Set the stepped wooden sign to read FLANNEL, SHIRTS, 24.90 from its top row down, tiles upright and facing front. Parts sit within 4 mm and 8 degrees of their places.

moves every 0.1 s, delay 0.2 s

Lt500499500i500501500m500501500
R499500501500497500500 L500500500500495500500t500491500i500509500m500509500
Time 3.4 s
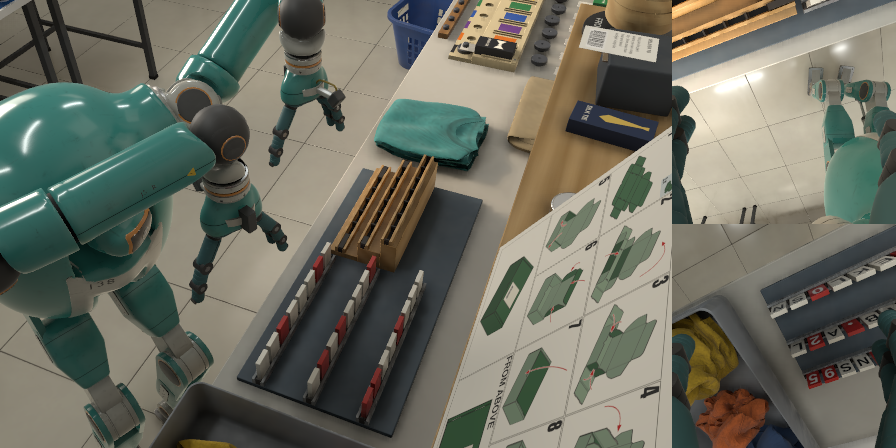C545 R466682414501600500570499572126t500425646i512574647m488574647e403636375 L487682489499600501430500429126t500575645i512426647m488426647e477637561

R497500502500492500500 L500500500500487500500t500488500i500512500m500512500
R493500505500489500500 L500500500500482500500t500489500i500511500m500511500
R490500508500488500500 L500500500500481500500t500492500i500511500m500511500
R486500512500488500500 L500500500500481500500t500493500i500511500m500511500e493494500
R482500516500488500500 L500500500500481500500t500494500i500511500m500511500e499500501
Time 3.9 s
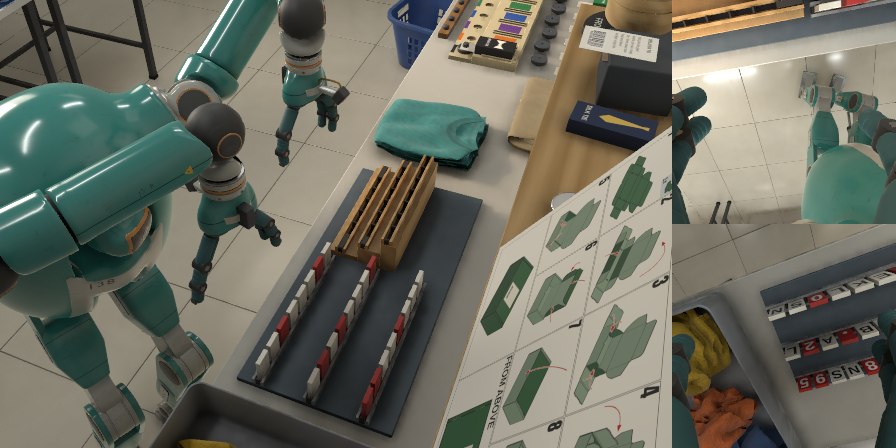C545 R464682416501600500560499580126t500425646i512574647m488574647e403637374 L487682489499600501445500416106t500562646i512439647m488439647e475635561

R478500519500488500500 L500500500500481500500t500494500i500511500m500511500
R476500520500488500500 L500500500500480500500t500494500i500511500m500511500e501502501
R476500519500488501500 L500499500500480500500t500493500i500511500m500511500e502502501
R478499519501488501500 L500500500500481500500t500492500i500511500m500511500
R482499517501488500500e497496500 L500500501500481500500t500491500i500512500m500512500e496497501
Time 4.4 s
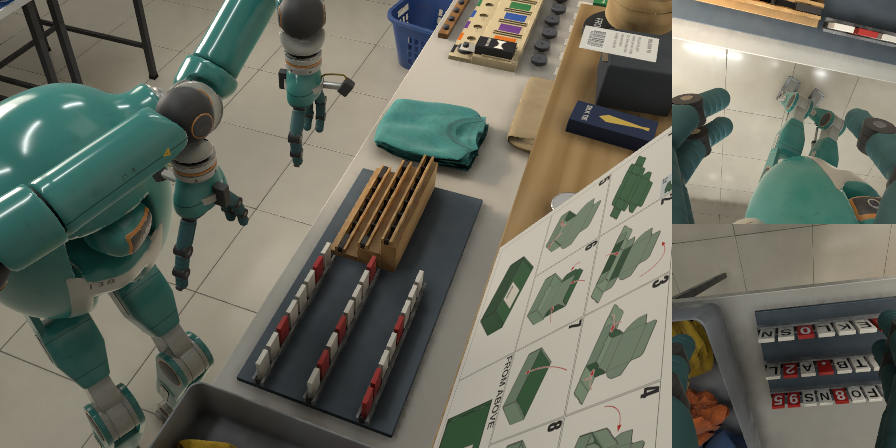C545 R453682425501600500541500591126t500425646i512574647m488574647e401636373 L487682489499600500479500402080t500553646i512456647m488456647e473634561

R485500513500488500500e498497501 L500500500500481500500t500491500i500512500m500512500e501502501
R489500509500488500500e500499501 L500500500500481500500t500491500i500512500m500512500
R493500506500488501500 L500500500500481500500t500490500i500513500m500513500e501501501
R496500503500491501500 L500500500500486500500t500489500i500506500m500506500e506505501
Lt500488499i500506499m500506499
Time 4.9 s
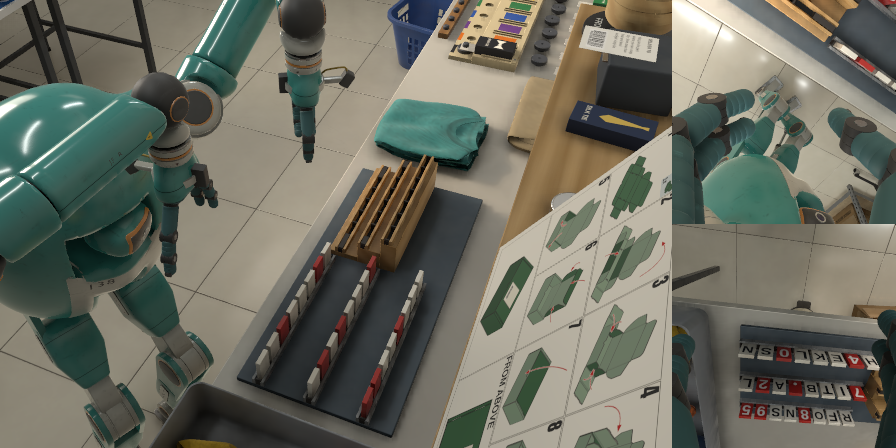C545 R445682432501600500520500598126t500425646i512574647m488574647e399635373 L487682489499600501514501401050t500540646i512473647m488473647e472633561

L500500500500499500500t500487499
Lt500498499
L500500500t500493498i500508498m500508498
Lt500495500i500501500m500501500
Lt500497501
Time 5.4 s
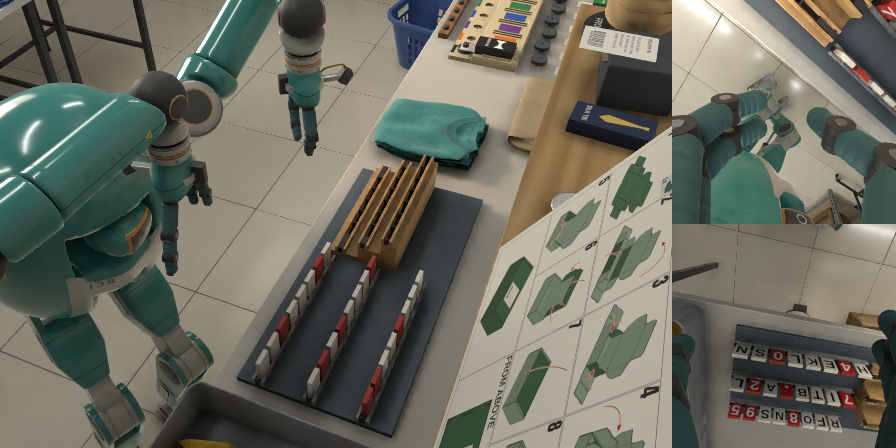C545 R444682432500600500514500599126t500425646i512574647m488574647e400635373 L487682489499600500523500403028t500526645i512481646m488481646e473634561

Lt500497501
Lt500494498i500504499m500504499e508507500
Lt500486495i500511497m500511497e519517500
L500500499t500497499i500502500m500502500e525523498
Lt500504502i500496501m500496501e525523496
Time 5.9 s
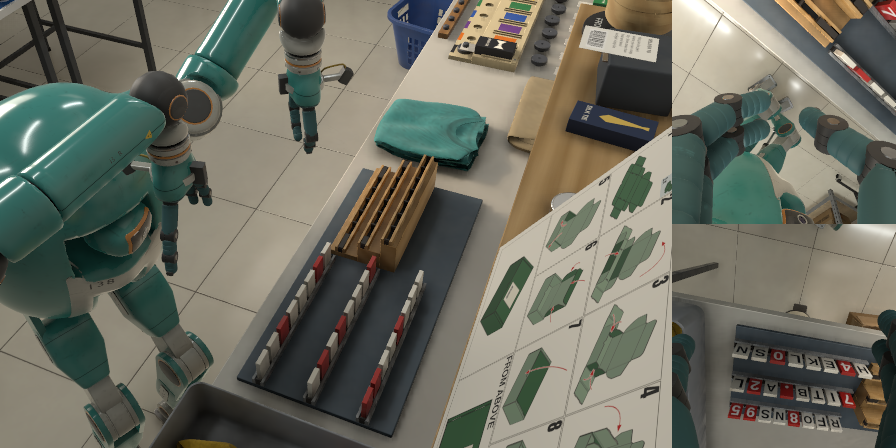C545 R444682432500600500514500599126t500425646i512574647m488574647e400635373 L487682489499600500523500403017t500518644i512484646m488484646e475635562

Li500493502m500493502e522521495
L499500500e518517495
Le514514495
Le511511496
hold
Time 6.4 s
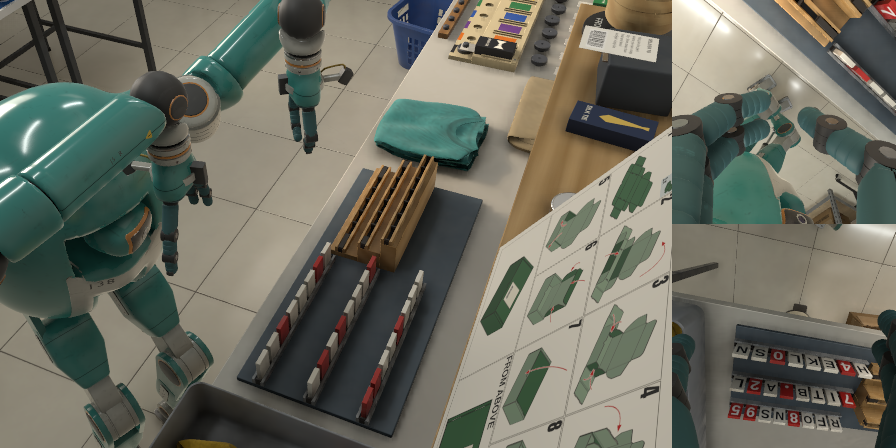C545 R444682432500600500514500599126t500425646i512574647m488574647e400635373 L487682489500600500523500403019t500519645i512482646m488482646e486647560

L500500499e507506497
Le507507497
hold
Le504504498
hold
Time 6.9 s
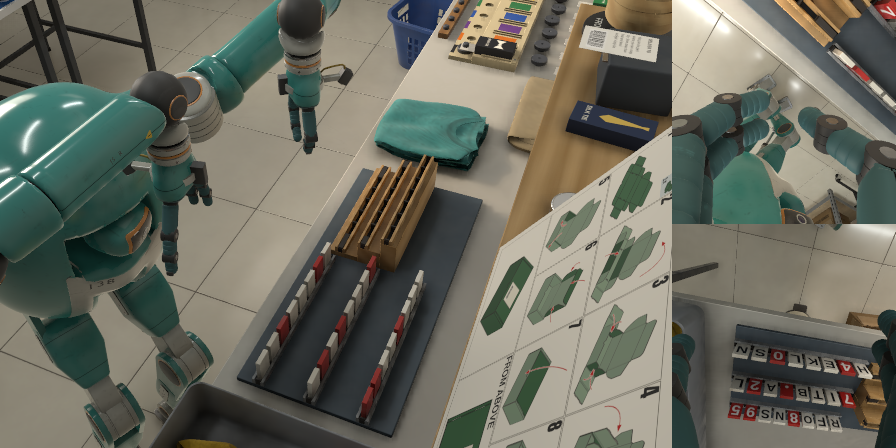C545 R444682432500600500514500599126t500425646i512574647m488574647e400635373 L487682489500600500523500403020t500519645i512482646m488482646e491651558

hold
Le503503499
hold
hold
R495499496 L500502493500494500500
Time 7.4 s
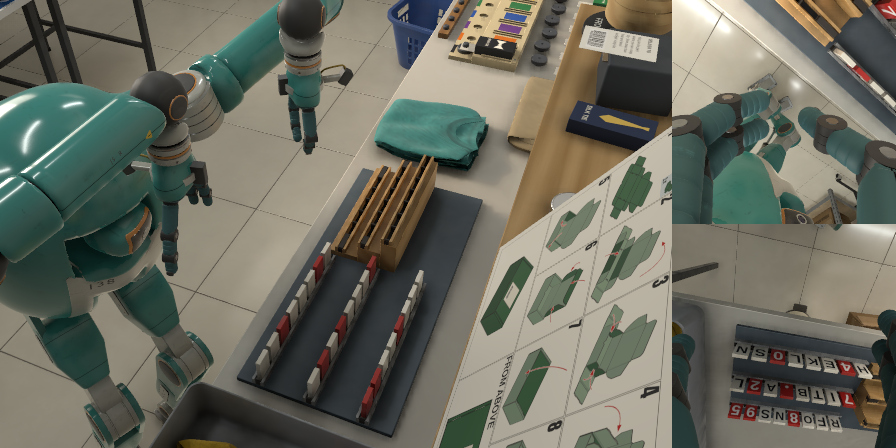C545 R444682432500600500514500599126t500425646i512574647m488574647e400635373 L487682489500600500523500403020t500519645i512482646m488482646e492652558

R488499491 L501504484500488500500
R477498481 L502508470500486500500e518496473
R468497473 L503511457500486500500e523494463
R461496468 L504512449500486500500
R458496467 L504513447500486500500
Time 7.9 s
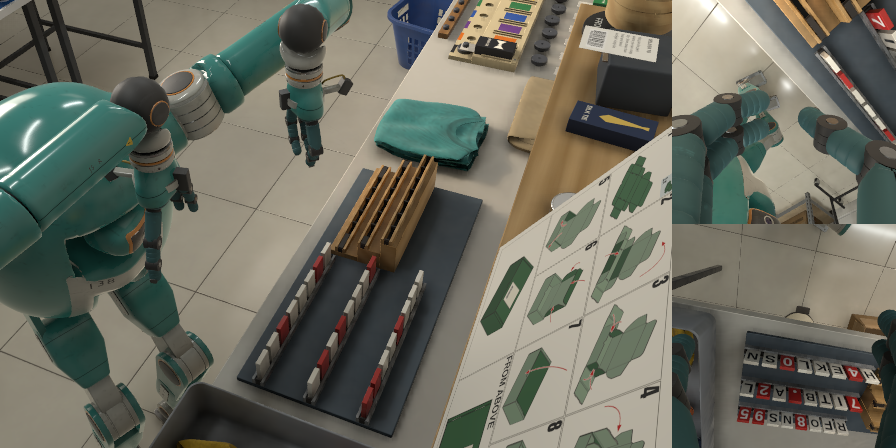C545 R437681427500600500514500599126t500425646i512574647m488574647e395635368 L488685480499600500539500408020t500519645i512482646m488482646e497652551

R460495468e452504477 L505514446500486499500
R464496472e454504482 L505514446499486499500
R473497479 L504514446499486499500
R483498487 L505514446499486500500e507501450
R493499494 L505514446499486500500e503501449
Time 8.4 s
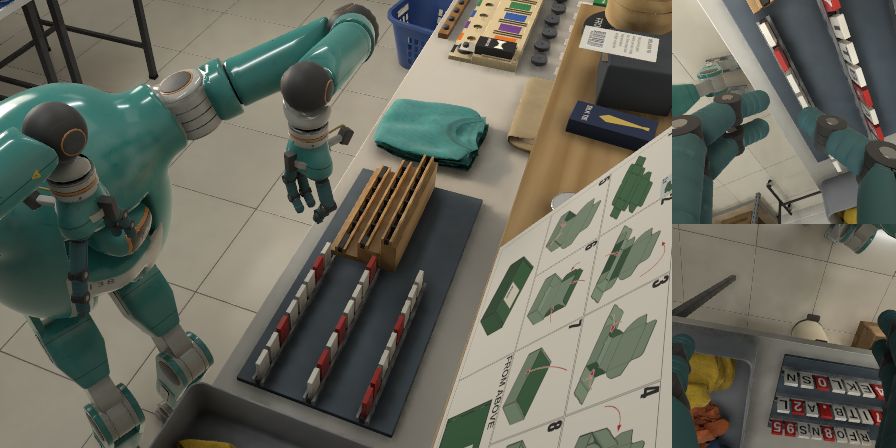C545 R417679410501600500514500599126t500425646i512574647m488574647e371638355 L491692451500600500561501421020t500519645i512482646m488482646e508650524

L505514446499486499500e500502451
L505517447499486499500e497504451
R500500500501500500500 L505520449499487499500
L505524454499487499500
L504529460499486499500
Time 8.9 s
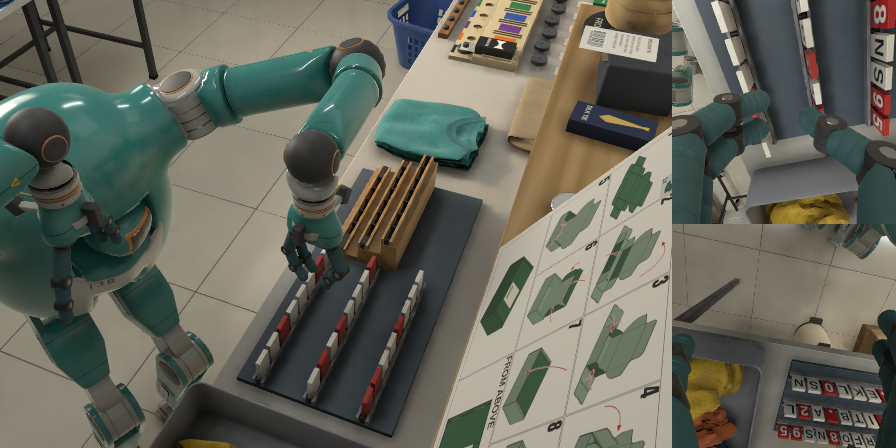C545 R414679408500600500514500599126t500425646i512574647m488574647e366639353 L493700422500600501580501440020t500519645i512482646m488482646e510651496

L503533471499486500500
L502536483499487500500
L501529492499492500500
L500520498
L500510500
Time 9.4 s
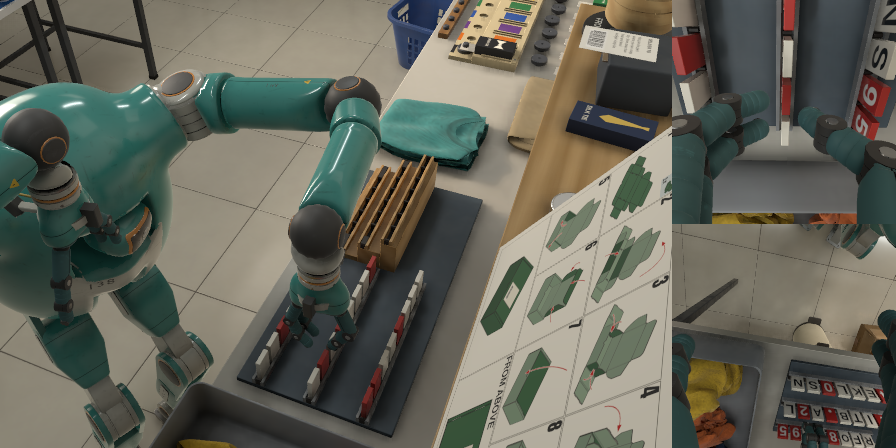C545 R414679408500600501514499599126t500425646i512574647m488574647e365639353 L495717406500600500592500461020t500519645i512482646m488482646e508659479

hold
hold
hold
L501507500t500495500i500505500m500505500
L501514499
L500516500500499500500
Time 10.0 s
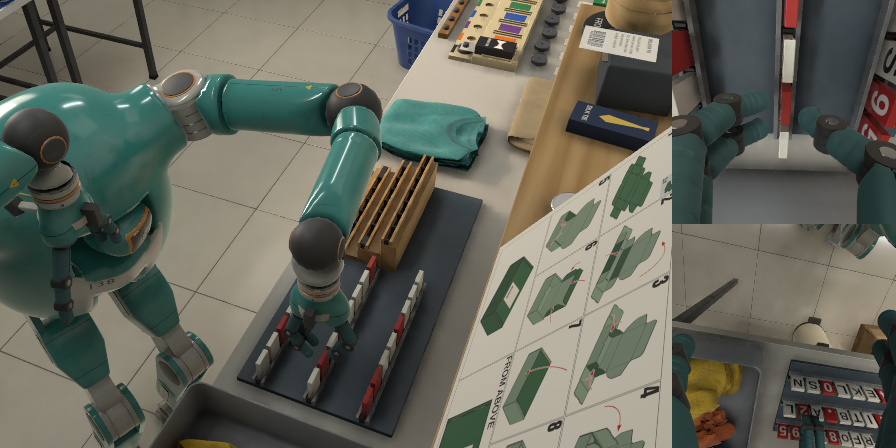C545 R414679408500600501514499599126t500425646i512574647m488574647e365639353 L495721405500600500592500461020t500519645i512482646m488482646e508661479

L500512500t500495500i500505500m500505500
L500507500i500505500m500505500
Lt500495500i500505500m500505500
Lt500501500i500505500m500505500
Lt500495497i500504498m500504498
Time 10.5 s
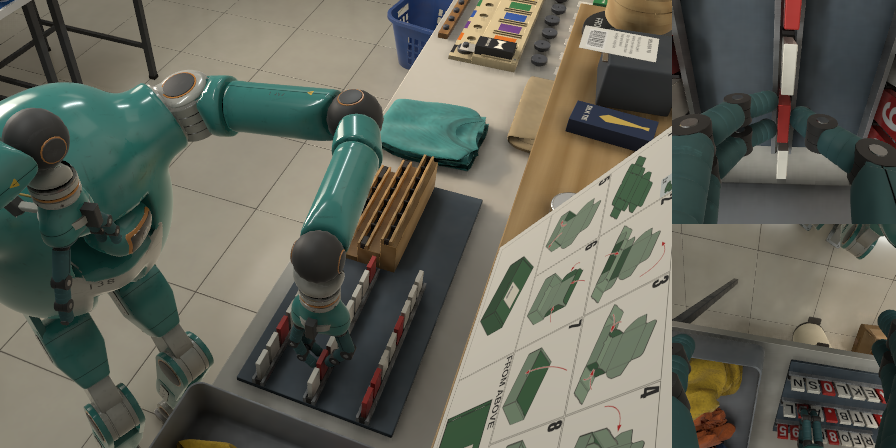C545 R414679408500600501514499599126t500425646i512574647m488574647e365639353 L495727405500600500593500462006t500512645i512488647m488488647e509664479

Lt500488494i500507496m500507496
L500499500t500482492i500510495m500510495
L500493500t500484493
L500484500
L501471500i500511495m500511495
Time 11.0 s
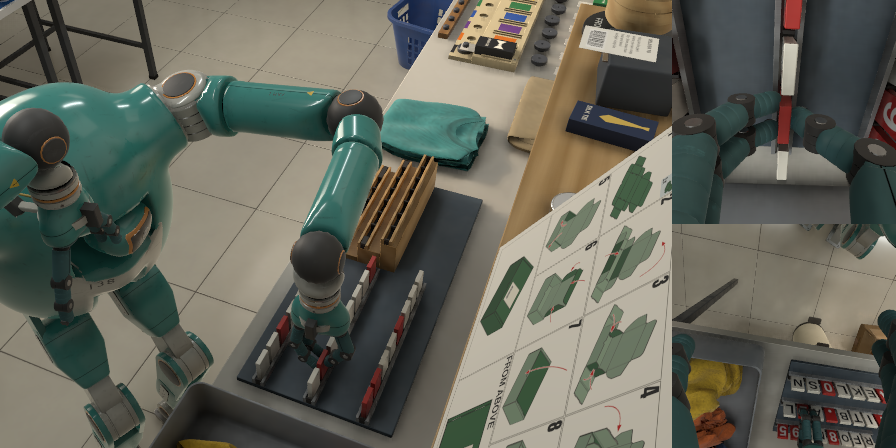C545 R414679408500600501514499599126t500425646i512574647m488574647e365639353 L495727405500600500593500462003t500510645i512490646m488490646e509664479

L501462502
L503462512
L506469524501500501500
L509478538
L511487548
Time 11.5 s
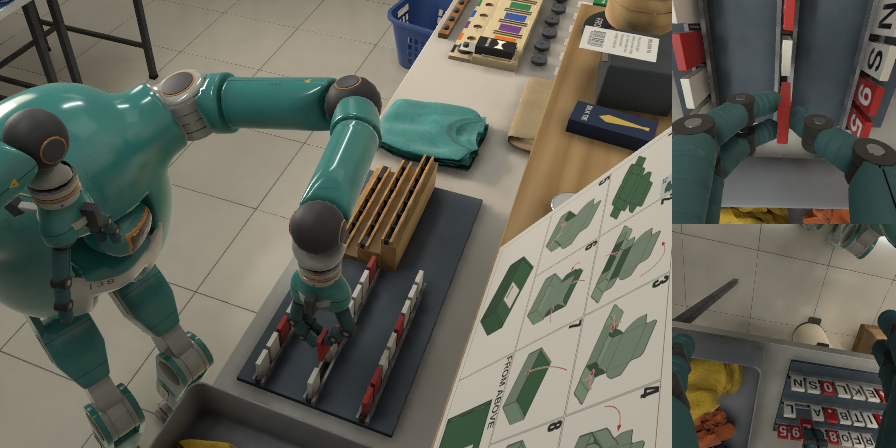C545 R414679408500600501514499599126t500425646i512574647m488574647e365639353 L495712407500600500593500462003t500510645i512490646m488490646e508658481

L512494554
L513498555
L513500555501500501500
L513500555
L514501555501500501500
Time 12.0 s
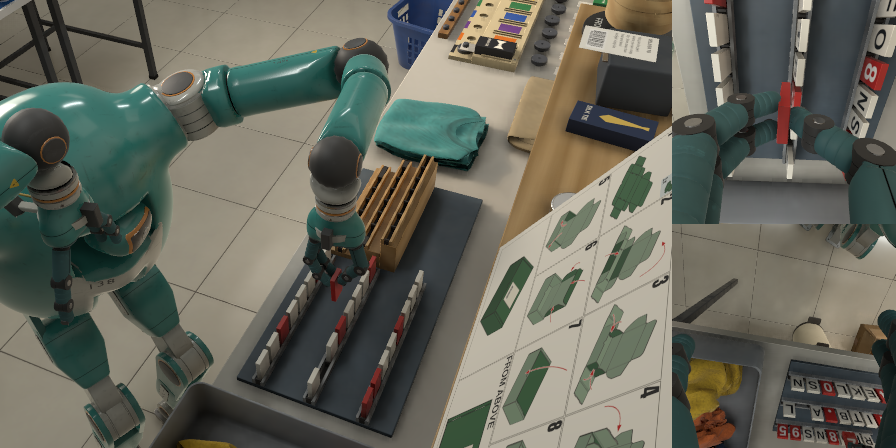C545 R414679408500600501514499599126t500425646i512574647m488574647e365639353 L501705432500600500593500462003t500510645i512490646m488490646e512655506

L513500554
L513500554
L513500554501500501500
L513500555
L514501555
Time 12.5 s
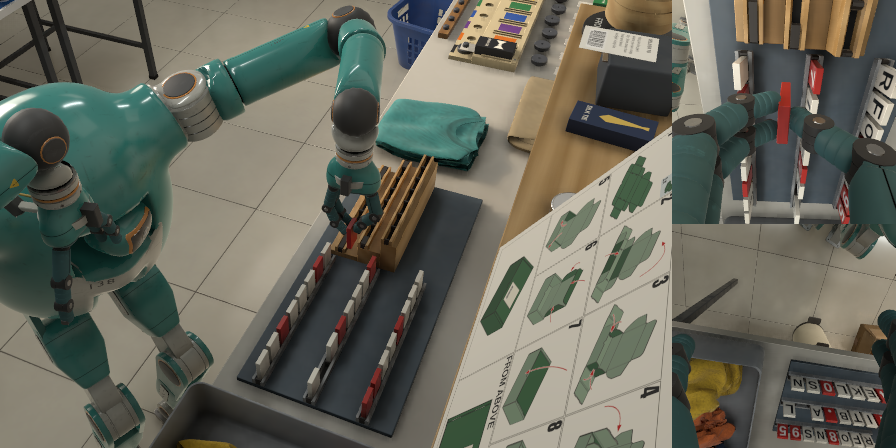C545 R414679408500600501514499599126t500425646i512574647m488574647e365639353 L508705462499600500593501462003t500510645i512490646m488490646e507656536

L514501554
L513500554500501501500
L513500555e467502536
L513500555501500501500
L513501552
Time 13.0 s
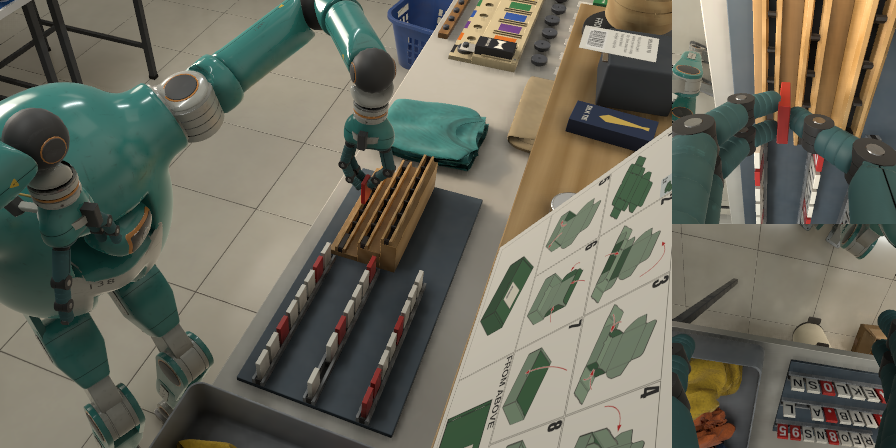C545 R414679408500600501514499599126t500425646i512574647m488574647e365639353 L515706491498600501592502462003t500510645i512490646m488490646e490654561

L512501548
L509500535
L505500522
L503500510
hold
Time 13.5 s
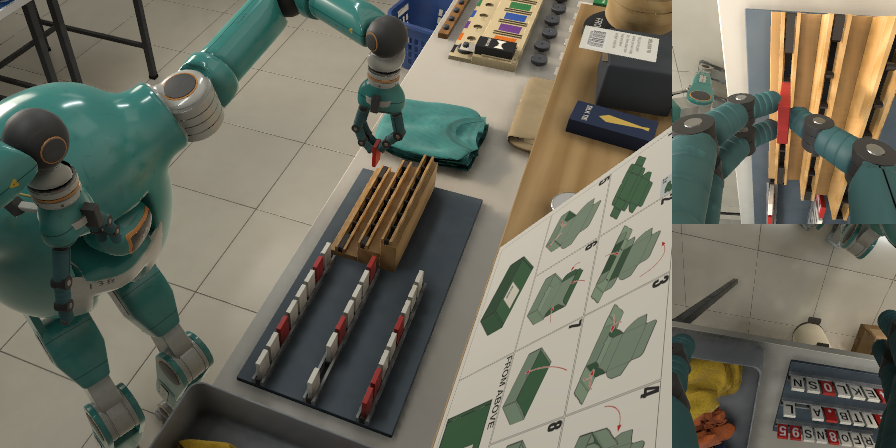C545 R414679408500600501514499599126t500425646i512574647m488574647e365639353 L521706517497600501592503462003t500510645i512490646m488490646e475655573

hold
hold
L500508498
L501517497
L501523497e502503499
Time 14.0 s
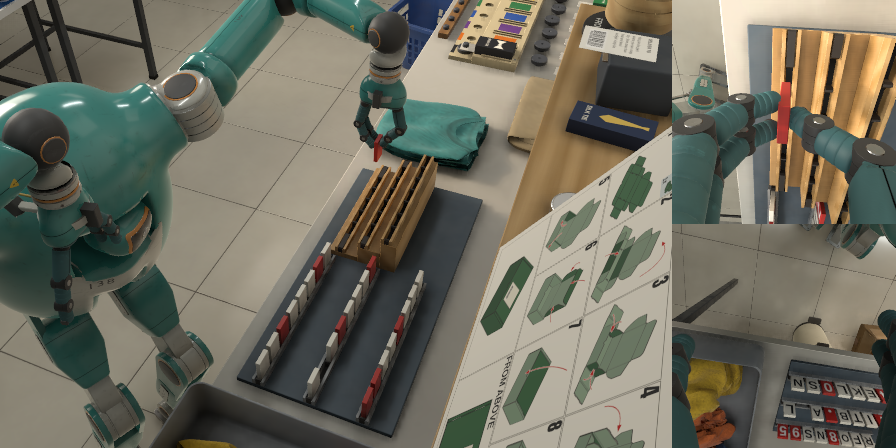C545 R414679408500600501514499599126t500425646i512574647m488574647e365639353 L522706519497600501592503462003t500510645i512490646m488490646e474655574

L500524498
L500523499
L500520500
L500516500
L500512500
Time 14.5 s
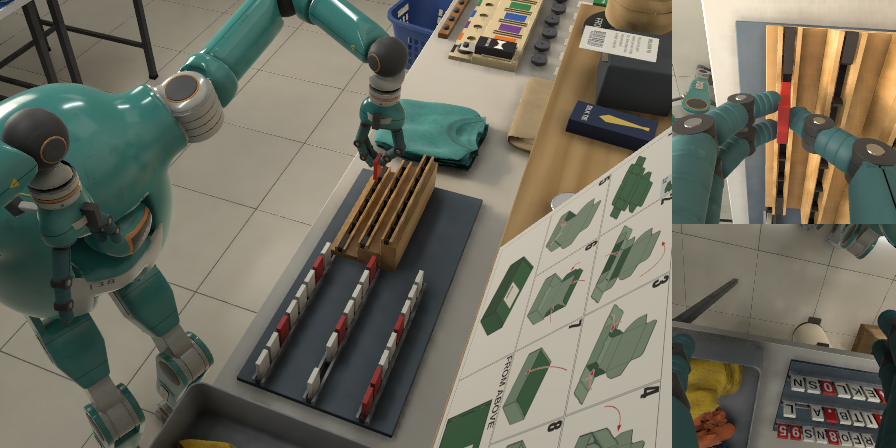C545 R414679408500600501514499599126t500425646i512574647m488574647e365639353 L522718518497600501592504462003t500510645i512490646m488490646e475656574

L500510500
L500509500
hold
hold
L500500500
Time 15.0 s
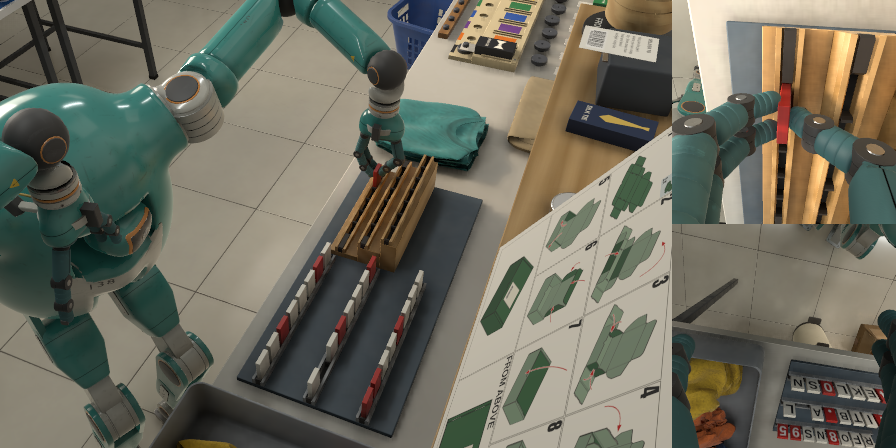C545 R414679408500600501514499599126t500425646i512574647m488574647e365639353 L522724518497600501592503462002t500510645i512490646m488490646e475655573

hold
Lt500490495i500509496m500509496
Lt500497499i500503499m500503499
Lt500501500i500499500m500499500
L500499500t500502500i500498500m500498500
Lt500503500i500497500m500497500
L500499500t500504500i500496500m500496500
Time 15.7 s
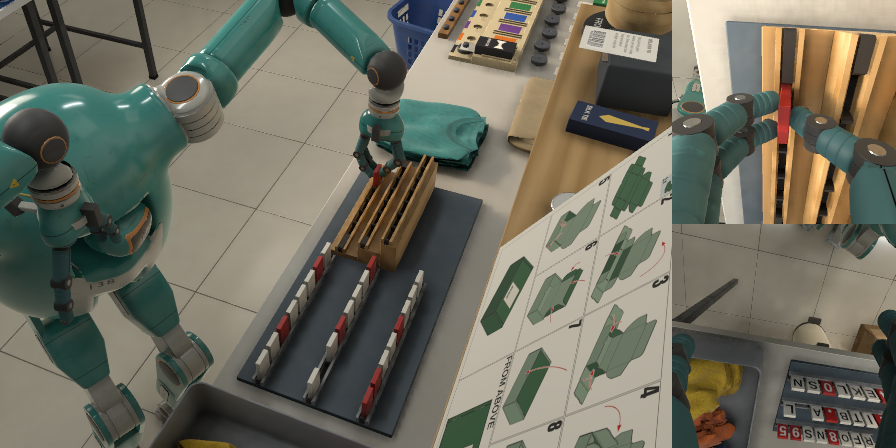C545 R414679408500600501514499599126t500425646i512574647m488574647e365639353 L522724518497600501592503462006t500512645i512489646m488489646e475655573

L500497500t500506500i500494500m500494500
L500491499
L499486497
L493483486i500498500m500498500e504503499
L487484473500500499500t500501500
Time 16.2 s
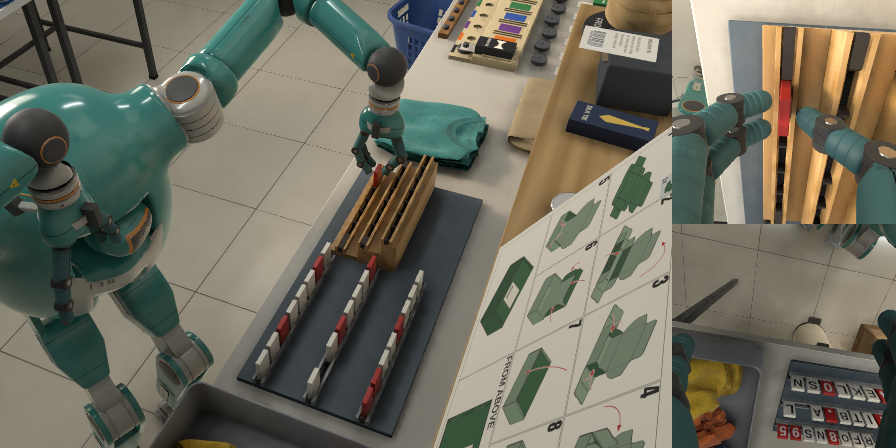C545 R414679408500600501514499599126t500425646i512574647m488574647e365639353 L522721518497600501592503462018t500518645i512483646m488483646e475655573

L481491461
L477498454
L475503451499500500500
L475504450
L475504450
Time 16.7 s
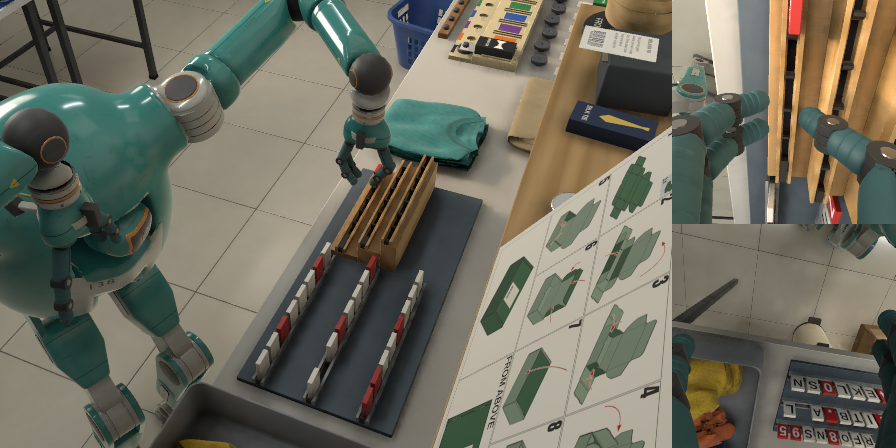C545 R414679408500600501514499599126t500425646i512574647m488574647e366639353 L513716500498600502592502462021t500519645i512482646m488482646e482655569

L475504450499500500500
L475505451
L476505452e529500454
L477504454500500499500e526499452
L480502458e521500454
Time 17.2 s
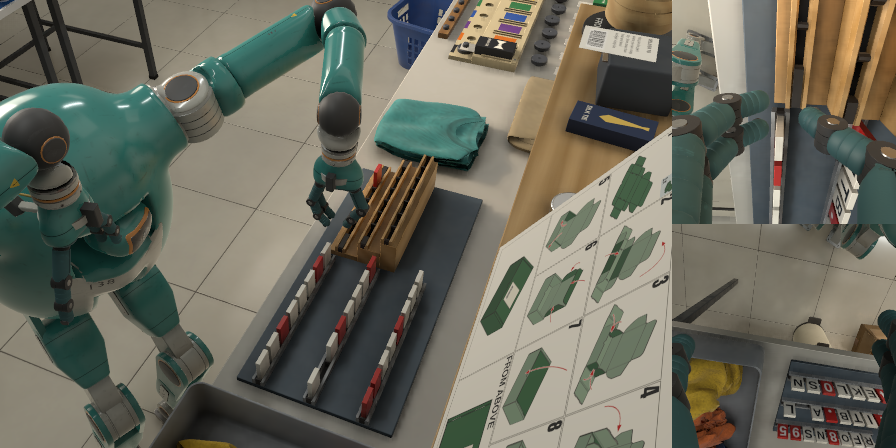C545 R414679408500600501514499599126t500425646i512574647m488574647e366639353 L500719474499600501592502462021t500519645i512482646m488482646e499656550

L484504469
L490502480499500500500
L496501491
hold
hold
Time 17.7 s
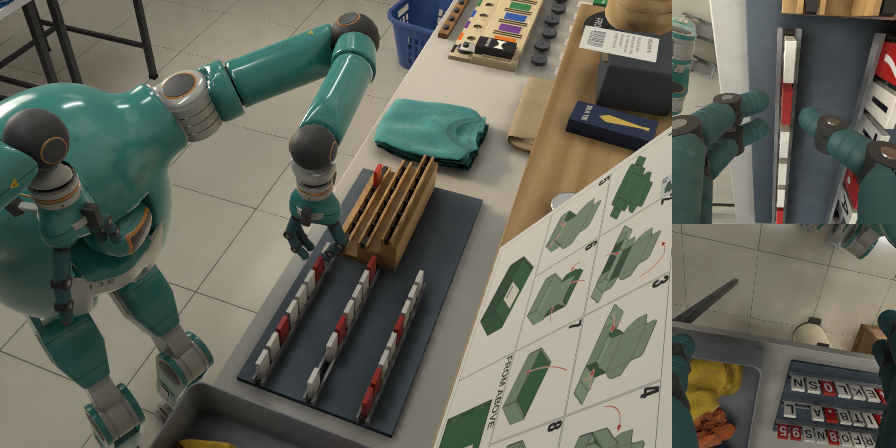C545 R414679408500600501514499599126t500425646i512574647m488574647e365639353 L492720456500600501592500461021t500519645i512482646m488482646e509657529

L501508501t500497500i500504500m500504500
L501516501499499500500t500496500
L501517501i500505500m500505500
L501513501t500496500i500505500m500505500
L500508500t500496500i500505500m500505500
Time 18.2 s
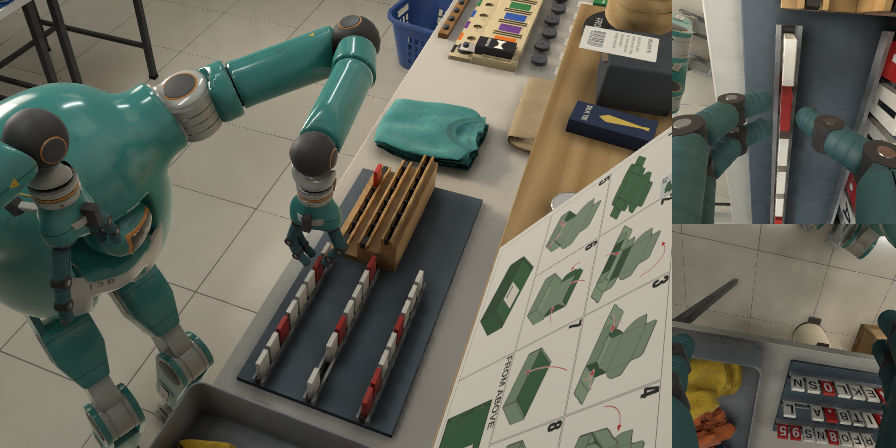C545 R414679408500600501514499599126t500425646i512574647m488574647e365639353 L492725456500600500593500462015t500517645i512485646m488485646e510658529

Lt500496500i500505500m500505500
Lt500496500i500505500m500505500
Lt500501500i500505500m500505500
Lt500495498i500504498m500504498
L500499500t500489495i500507496m500507496
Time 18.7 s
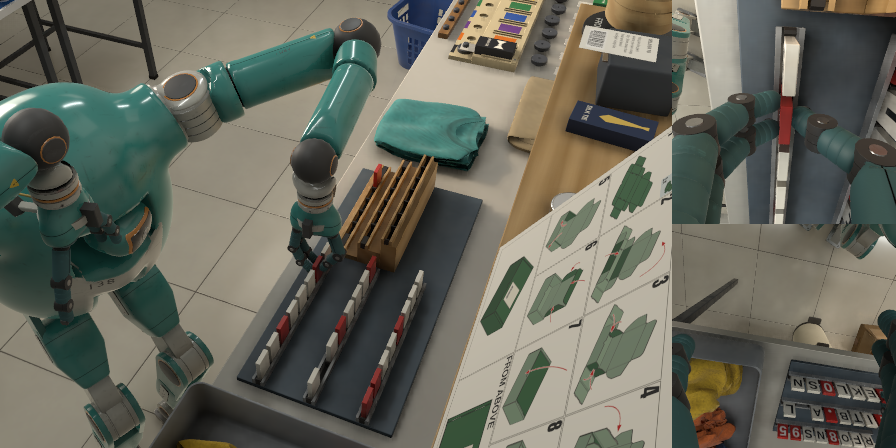C545 R414679408500600501514499599126t500425646i512574647m488574647e365639353 L492728457500600499593500462005t500513646i512490647m488490647e510659529

L500494500t500483492i500510495m500510495
L500486500
L501474499501500500500i500511495m500511495
L501464501
L504461507500500501500
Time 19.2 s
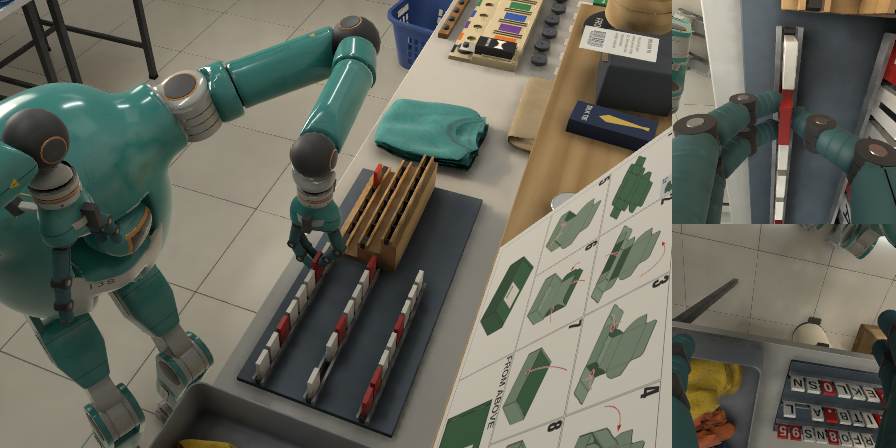C545 R414679408500600501514499599126t500425646i512574647m488574647e365639353 L492723457500600500593500462003t500511645i512491646m488491646e510658529

L508464516500500501500
L514470528
L518477537
L521485543501500501500
L523493545
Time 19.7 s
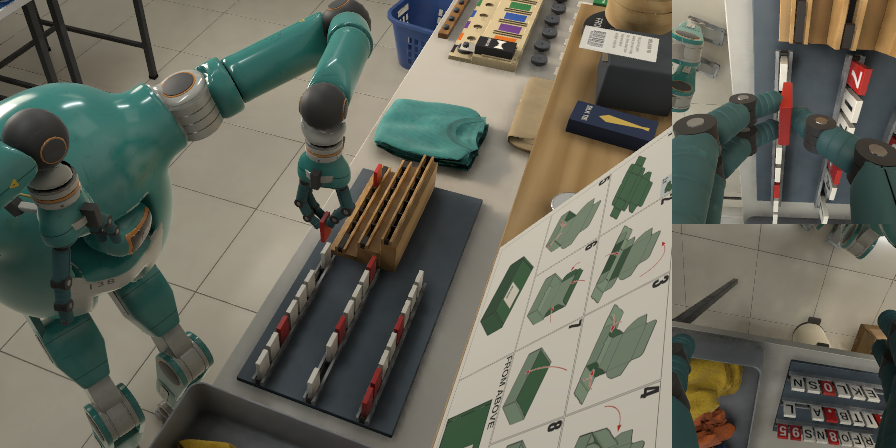C545 R414679408500600501514499599126t500425646i512574647m488574647e365639353 L497705465499600500593501462003t500511645i512491646m488491646e505654537

L524499545
L523502546
L523504546e473506533
L523505546501500501500e474506529
L521504543e477504522
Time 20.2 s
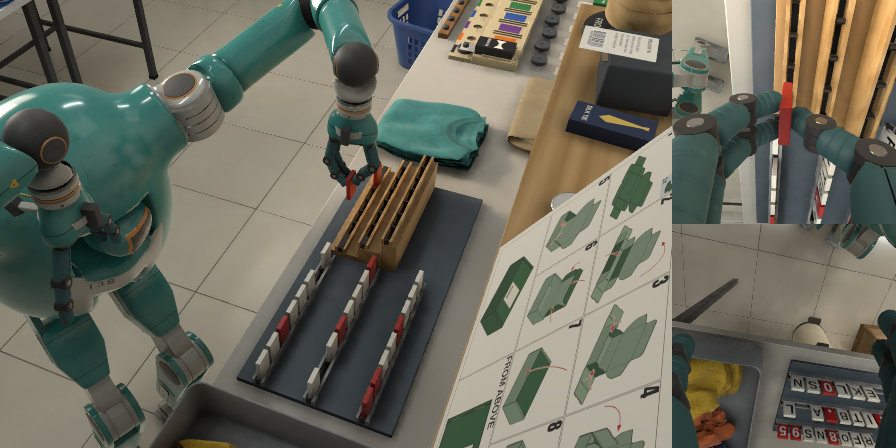C545 R414679408500600501514499599126t500425646i512574647m488574647e365639353 L508703490498600501593502462003t500511645i512491646m488491646e492655559

L519504538e480502517
L514503527e487502511
L508502517
L504500508
L501500502501500500500
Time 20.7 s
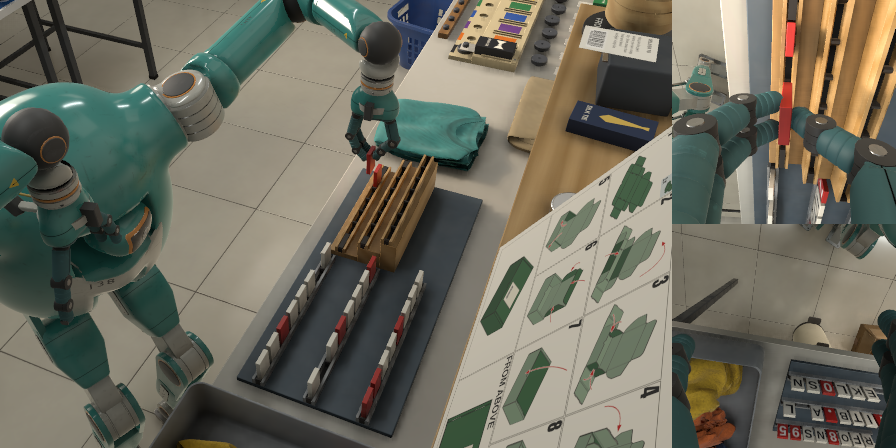C545 R414679408500600501514499599126t500425646i512574647m488574647e365639353 L518704509497600501592503462003t500511645i512491646m488491646e480657570

hold
hold
L500509499499500500500
L500519499
L500525500
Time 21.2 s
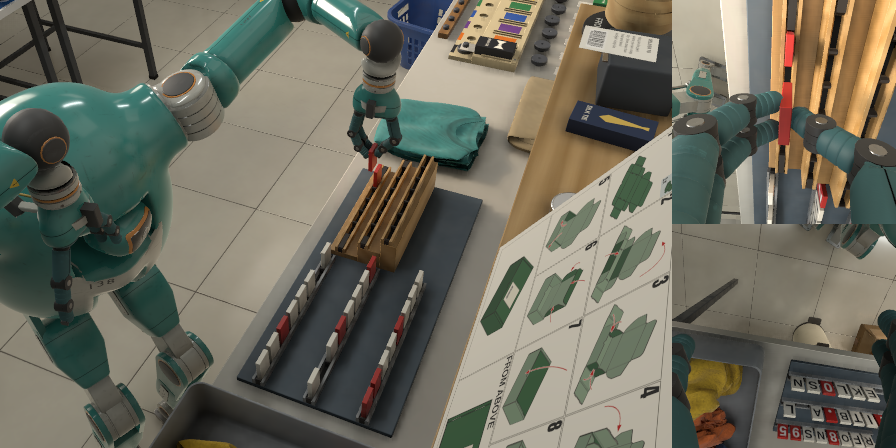C545 R414679408500600501514499599126t500425646i512574647m488574647e365639353 L518705510497600501592503462003t500511645i512491646m488491646e479657571

L499526500
L499526500
L500523500
L501517500
L500512500
